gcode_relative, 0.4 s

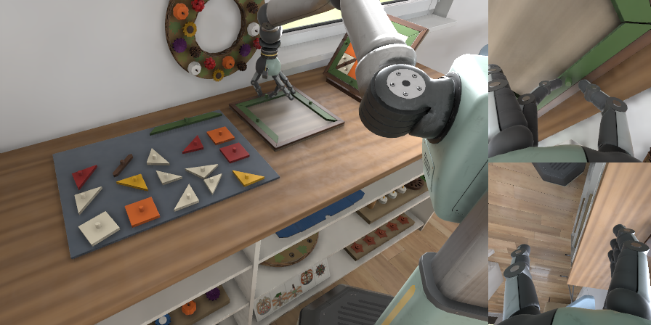R 424 -138 247, -1 -1 -100, 47 88 -1, 126, tips 0 -75 145, 23 74 147, 0 74 147, -23 74 147. L 573 553 36, 1 -1 -100, 3 100 -1, 26, tips 0 24 145, 23 -100 132, 0 -20 146, -23 -100 131. Base. Camera -505 401 646, 73 15 -67, 23 -97 3

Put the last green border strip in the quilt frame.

T1 G91 G1 X-0.1 Y0.3 Z0.1
T2 G91 G1 X-2.6 Y3.1 Z19.8 A0.0 B0.0 C0.0 S23.2
T2 M100 (index) 0.0 -1.0 -1.1
T2 M100 (ring) 0.0 -1.1 -0.3
